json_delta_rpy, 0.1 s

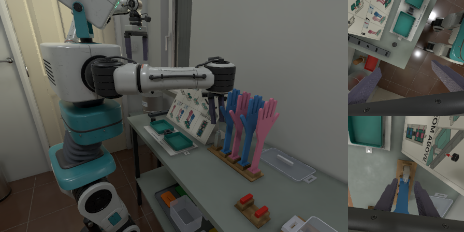R 515 -292 153, -5 -25 -97, 99 -17 0, 42. L 372 172 398, 0 0 -100, -92 -39 0, 128. Base. Camera -140 -736 497, 60 70 -39, 76 -65 2

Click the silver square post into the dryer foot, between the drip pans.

{"right": {"position": {"x": -0.2, "y": -2.5, "z": -10.0}, "rotation": {"roll": -0.2, "pitch": -0.2, "yaw": 0.0}}}
